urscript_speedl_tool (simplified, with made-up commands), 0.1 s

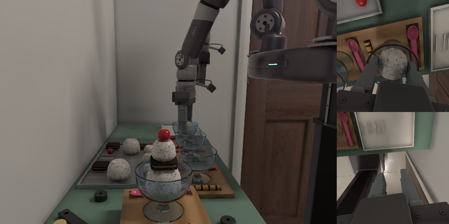R 139 52 1040, 0 100 0, -14 0 99, 30. L 61 192 829, 0 100 0, 35 0 94, 53. Base. Camera 272, 0 18 98, 100 -1 0

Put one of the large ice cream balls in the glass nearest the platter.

right: speedl(in_tool([0.000, 0.000, 0.000, 0.00, 0.00, 0.00]), a=5)
right: rq_move(173)
left: speedl(in_tool([0.000, 0.000, 0.000, 0.00, 0.00, 0.00]), a=5)
left: rq_move(70)
set_base([0.000, 0.000, 0.00])
